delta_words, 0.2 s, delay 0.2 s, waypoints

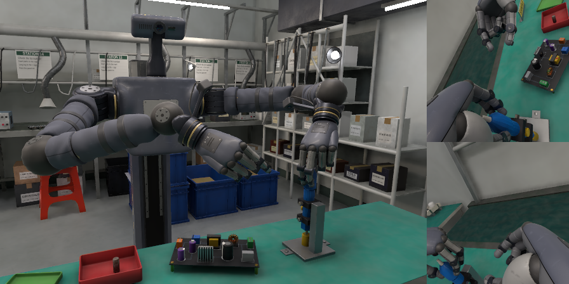R 99 161 617, 76 56 33, 39 0 -92, 16, tips 15 25 125, 15 69 125, 7 44 74, -10 40 66, -21 39 59. L 226 206 676, 1 100 0, 53 -1 85, 21, tips 15 -28 124, 24 -64 126, 7 -65 126, -10 -43 56, -22 -41 51. Base. Camera 381, 0 18 98, 100 0 0

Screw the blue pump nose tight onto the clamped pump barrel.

R right 1 up 1 tipaway 0 close 1t500501500i500499500m500499500r500500500l501500500 L up 1 cw 43 close 15t500495499i499503499m500502499r500500500l500500500
